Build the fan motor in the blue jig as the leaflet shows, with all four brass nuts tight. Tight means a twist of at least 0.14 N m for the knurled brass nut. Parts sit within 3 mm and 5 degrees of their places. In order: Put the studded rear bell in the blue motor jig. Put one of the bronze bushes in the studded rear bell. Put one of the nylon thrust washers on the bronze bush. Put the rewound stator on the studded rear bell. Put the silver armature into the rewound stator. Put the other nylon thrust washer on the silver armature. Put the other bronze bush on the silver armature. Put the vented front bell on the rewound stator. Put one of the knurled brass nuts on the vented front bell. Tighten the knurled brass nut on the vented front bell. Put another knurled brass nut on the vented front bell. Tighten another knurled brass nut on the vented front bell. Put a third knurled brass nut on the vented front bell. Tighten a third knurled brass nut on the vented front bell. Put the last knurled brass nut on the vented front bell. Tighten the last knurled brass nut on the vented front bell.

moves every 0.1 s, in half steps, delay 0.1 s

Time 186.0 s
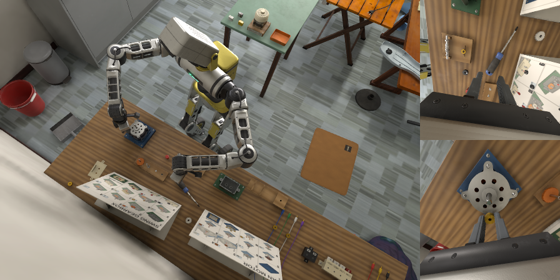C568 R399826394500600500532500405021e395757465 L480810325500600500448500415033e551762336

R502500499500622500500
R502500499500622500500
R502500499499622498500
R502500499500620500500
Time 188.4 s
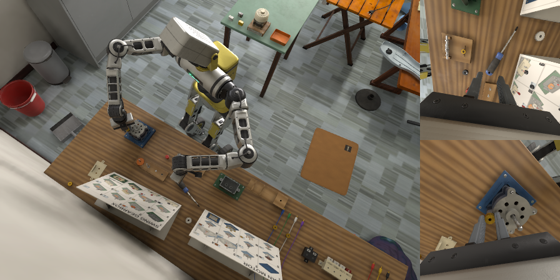C568 R399826394500600500594500534021e401742460 L480810325500600500448500415033e551762336

R498500501500500500507
R500500500500490500500
R502500499500450500500
R503500501500406500500
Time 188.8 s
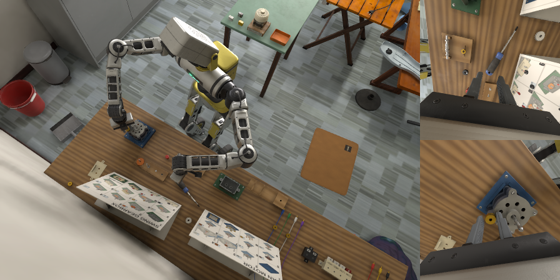C568 R399826394500600500588500548028e400743461 L480810325500600500448500415033e551762336

R500500500500384500500
R500500500500378500500
R500500500500378500500
R500500500500378500500
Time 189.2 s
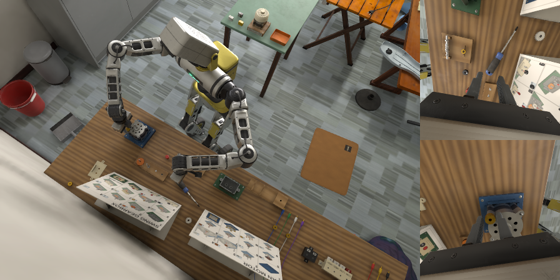C568 R399826394500600500530500595028e399746462 L480810325500600500448500415033e551762336

R500500500500378500500e496510501
R500500500500380500500
R500500500498380501500
R500502500498378501500
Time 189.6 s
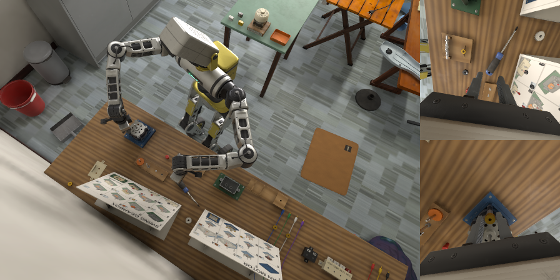C568 R399826394500600500445500584028e397749463 L480810325500600500448500415033e551762336

R500502500500378500500
R502500499500378500500
R500500500500380500500e499504503
R500500500500380500500
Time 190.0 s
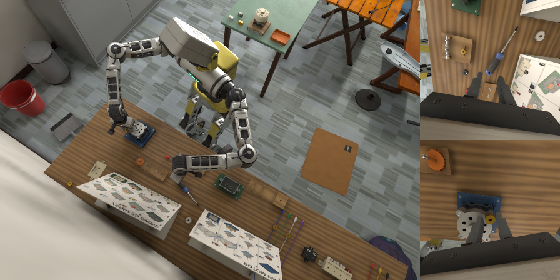C568 R399826394500600500400500509028e396752464 L480810325500600500448500415033e551762336

R499498498500378500500
R500500500500378500500
R500500500500378500500
R500502500500378500500
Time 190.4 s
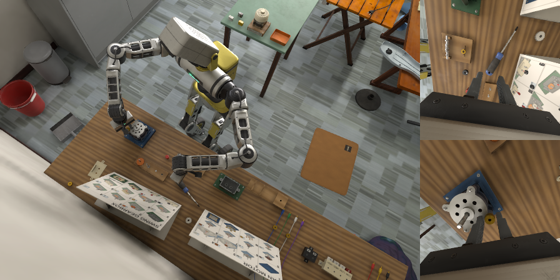C568 R399826394500600500430500428028e396754464 L480810325500600500448500415033e551762336

R500502500500380500500e499504503
R500500500500380500500
R500500500500378500500
R500500500500378500500
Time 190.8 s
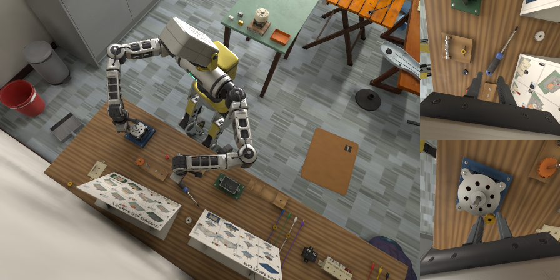C568 R399826394500600500512500401028e395756464 L480810325500600500448500415033e551762336

R500500500500378500500
R500500500500386500472
R500500500500428500500
R500500500
